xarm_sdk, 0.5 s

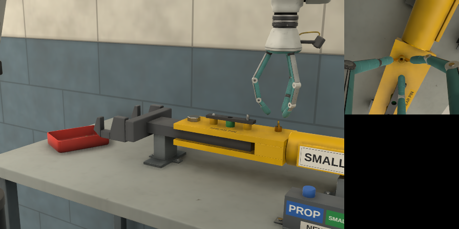R 653 -305 184, 1 0 -100, -99 15 -1, 39, tips 0 -26 200, 22 13 200, -23 13 199. Base. Camera -342 -616 420, 82 52 -24, 53 -85 1
arm.set_servo_cartesian([652.9, -305.4, 183.6, -179.7, 0.0, -98.6])
arm.set_gripper_position(191)
arm.move_thumb(0.0, -25.9, 199.8)
arm.move_index(22.5, 13.0, 199.5)
arm.move_middle(-22.8, 12.9, 199.3)
base.move(0.0, 0.0, 0.0)

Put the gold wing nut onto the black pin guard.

arm.set_servo_cartesian([653.7, -306.7, 142.9, -179.8, 0.1, -99.7])
arm.set_gripper_position(132)
arm.move_thumb(0.0, -23.2, 199.4)
arm.move_index(20.2, 11.1, 199.1)
arm.move_middle(-20.1, 11.6, 199.8)
base.move(0.0, -0.1, 0.0)
